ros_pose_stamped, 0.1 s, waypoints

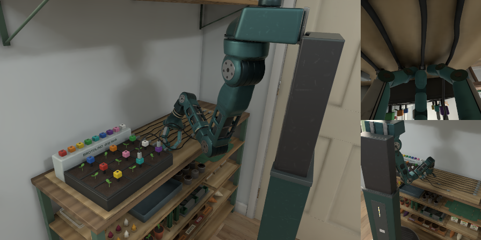R 417 -117 879, 2 58 -82, -75 55 37, 16, tips 0 -14 152, 19 11 152, 11 -6 132. Base. Camera -101 779 1476, 41 -82 -41, -89 -46 3
pose: {position: {x: 0.4174, y: -0.1172, z: 0.8787}, orientation: {x: -0.391, y: 0.869, z: 0.274, w: 0.132}}
gripper: {position: 0.0156}
thumb: {thumb_x: 0.0000, thumb_y: -0.0138, thumb_z: 0.1519}
index: {index_x: 0.0188, index_y: 0.0109, index_z: 0.1523}
middle: {middle_x: 0.0110, middle_y: -0.0064, middle_z: 0.1319}
base: {forward: 0.0000, left: 0.0000, turn_left: 0.000}

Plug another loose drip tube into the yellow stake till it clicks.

pose: {position: {x: 0.4171, y: -0.1168, z: 0.8781}, orientation: {x: -0.391, y: 0.869, z: 0.274, w: 0.131}}
gripper: {position: 0.0172}
thumb: {thumb_x: 0.0000, thumb_y: -0.0181, thumb_z: 0.1541}
index: {index_x: 0.0179, index_y: 0.0102, index_z: 0.1517}
middle: {middle_x: 0.0107, middle_y: -0.0061, middle_z: 0.1317}
base: {forward: -0.0002, left: 0.0000, turn_left: 0.000}
